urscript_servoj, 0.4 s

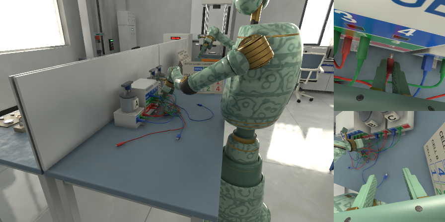R joints -15 68 51 106 -111 121 141, 353 -459 313, 35 55 -75, 26 -83 -49, 50. L joints 59 -10 -70 62 57 -101 96, 529 -88 53, 39 1 -92, 1 -100 0, 11. Torso joints 386. Base. Camera 134 1039 499, 28 -87 -40, -95 -31 1
servoj([-0.2596, 1.1838, 0.8939, 1.8570, -1.9392, 2.1040, 2.4610]) # right
rq_move(139) # right
servoj([1.0327, -0.1712, -1.2233, 1.0851, 0.9937, -1.7549, 1.6842]) # left
rq_move(229) # left
set_torso([0.386])
set_base([0.000, 0.000, 0.0000])

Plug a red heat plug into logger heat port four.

servoj([1.0380, -0.1640, -1.2159, 1.0764, 1.0034, -1.7421, 1.6558]) # left
rq_move(255) # left
set_base([0.000, 0.000, 0.0002])
